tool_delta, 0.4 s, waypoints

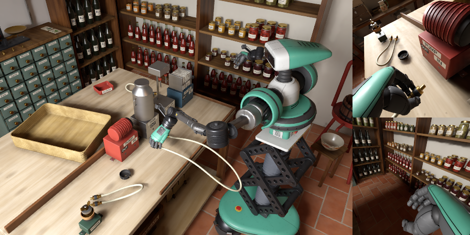R 407 964 1836, -52 84 15, 7 -13 99, 31, tips 15 24 124, 21 70 126, 4 70 125, -12 70 122, -27 73 109. L -116 1107 1195, -14 95 27, 65 -11 75, 12, tips 20 -33 125, 20 -63 127, 3 -57 126, -12 -52 121, -27 -54 109. Base. Camera 1192, 0 61 79, 100 0 0

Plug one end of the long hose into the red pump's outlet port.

R500500500500500500501t500499500i500500500m500500500l500501500 L489409505480493488488t498474490i500520493m501508497r500500500l500500500 B500500500
